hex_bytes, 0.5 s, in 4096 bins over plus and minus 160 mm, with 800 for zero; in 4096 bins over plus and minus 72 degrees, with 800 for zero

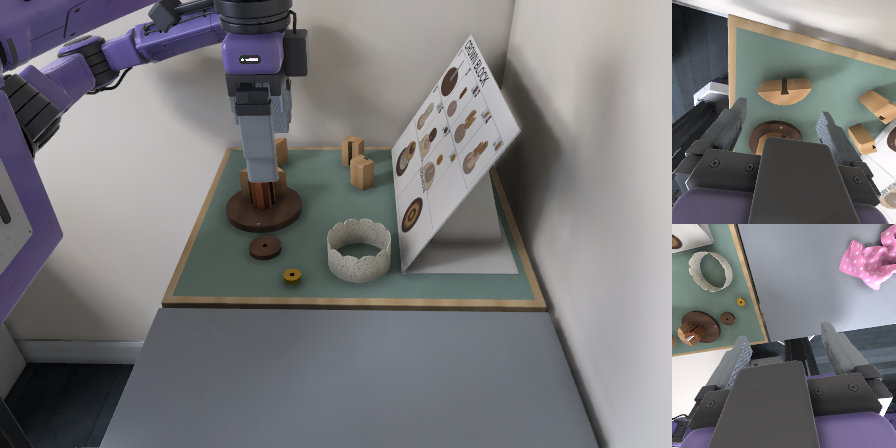R -78 271 513, 0 100 0, -3 0 -100, 94. L -167 492 1054, 0 100 0, 100 0 0, 94. Base. Camera 614, -2 59 81, 100 3 0

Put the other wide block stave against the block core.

80080080080080080000085180293A7FA802726000800800800
